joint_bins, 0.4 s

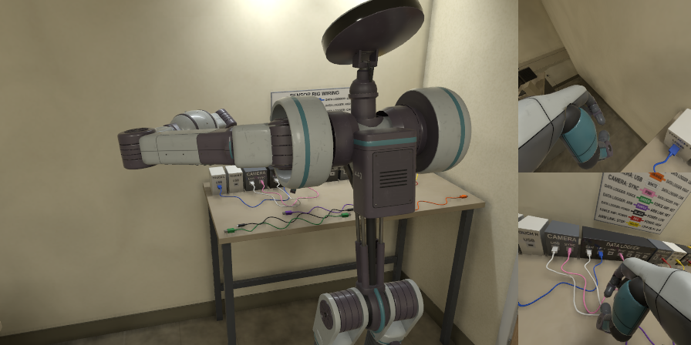R joints 72 33 -84 110 28 -86 110, 659 -12 76, 7 23 -97, 88 -47 -4, 4, tips 24 41 133, 26 76 136, 9 54 93. L joints 87 58 -83 106 43 -96 125, 724 384 218, 25 -7 -97, -28 -96 -1, 4, tips 24 -41 133, 27 -76 136, 8 -54 93. Torso joints 556. Base. Camera -950 515 817, 91 -21 -36, -23 -97 -2

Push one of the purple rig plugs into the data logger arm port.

125 149 114 149 117 168 99 9 128 128 128 128 128 128 128 128 128 128 128 128 128 128 128 128 10 128 128 128 128 128 128 128 128 128 128 128 128 128
